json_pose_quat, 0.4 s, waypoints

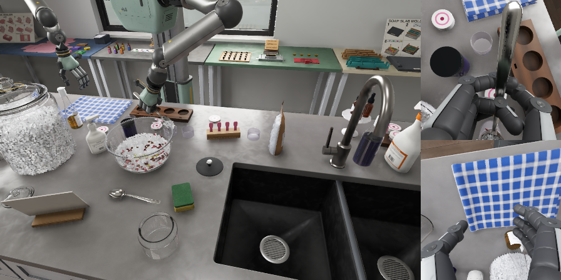R 398 -242 1057, 0 0 -100, -22 98 0, 78, tips 0 -50 145, 23 46 147, 0 46 147, -23 47 147. L 383 198 1001, -5 -48 -87, -100 9 0, 0, tips 0 24 139, 23 24 114, 0 22 79, -23 27 108. Base. Camera 1113 936 1597, -69 -38 -62, -47 88 -3
{"right": {"position": [0.398, -0.242, 1.057], "rotation": [0.001, -0.112, 0.994, 0.001], "gripper": 0.078, "thumb": [0.000, -0.050, 0.145], "index": [0.023, 0.046, 0.147], "middle": [0.000, 0.046, 0.147], "ring": [-0.023, 0.047, 0.147]}, "left": {"position": [0.383, 0.198, 1.001], "rotation": [0.187, 0.652, -0.716, 0.167], "gripper": 0.000, "thumb": [0.000, 0.024, 0.139], "index": [0.023, 0.024, 0.114], "middle": [0.000, 0.022, 0.079], "ring": [-0.023, 0.027, 0.108]}, "base": [0.000, 0.000, 0.000]}

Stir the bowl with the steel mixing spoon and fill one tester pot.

{"right": {"thumb": [0.000, -0.049, 0.145], "middle": [0.000, 0.047, 0.147], "ring": [-0.023, 0.046, 0.147]}, "left": {"position": [0.384, 0.214, 1.034], "rotation": [0.289, 0.620, -0.681, 0.261], "index": [0.023, 0.028, 0.107], "middle": [0.000, 0.019, 0.092], "ring": [-0.023, 0.032, 0.099]}}
